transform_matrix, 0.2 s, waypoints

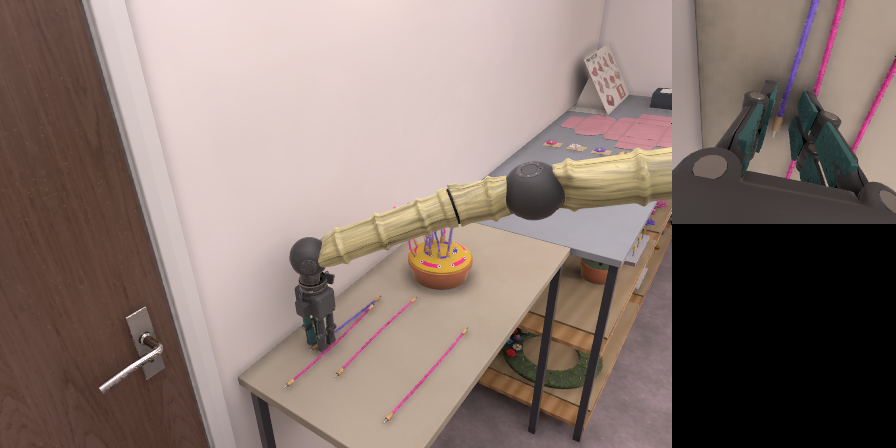R 943 166 23, 0 -3 -100, -99 11 0, 25. Base. Camera 281 865 847, 56 -68 -48, -79 -61 -8
matrix: -0.107 -0.994 -0.003 0.943 -0.994 0.107 -0.027 0.166 0.027 0.000 -1.000 0.023; gripper: 0.025
base: 0.000 0.000 0.000

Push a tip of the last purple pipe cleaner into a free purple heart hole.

matrix: -0.101 -0.995 0.000 0.944 -0.995 0.101 -0.016 0.165 0.016 -0.002 -1.000 0.057; gripper: 0.038
base: 0.000 0.000 -0.001
